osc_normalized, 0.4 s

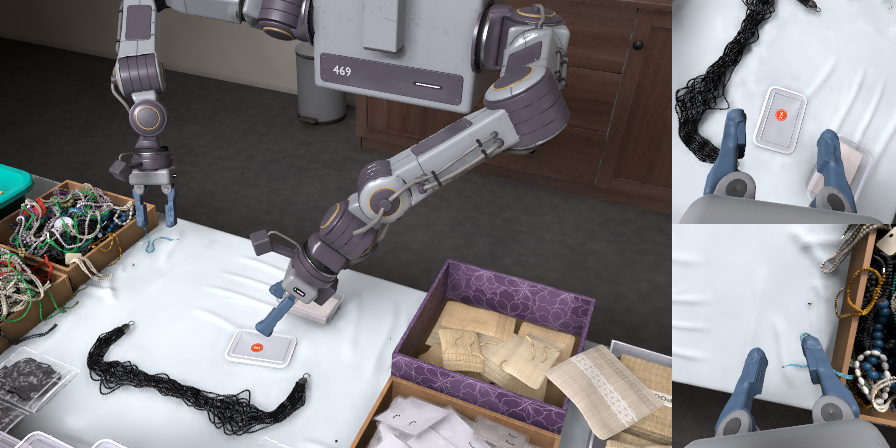R 361 -318 70, 34 18 -92, 35 -93 -5, 36. L 486 -1 83, 25 -57 -79, -94 -32 -6, 72. Base. Camera 1078 405 714, -74 -38 -56, -45 89 -1

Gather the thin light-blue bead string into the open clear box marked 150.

[-0.018, -0.102, -0.018, -0.059, 0.043, -0.110, 0.00, -0.054, 0.134, 0.141, 0.077, -0.038, 0.081, -1.00, 0.000, 0.000, 0.000]
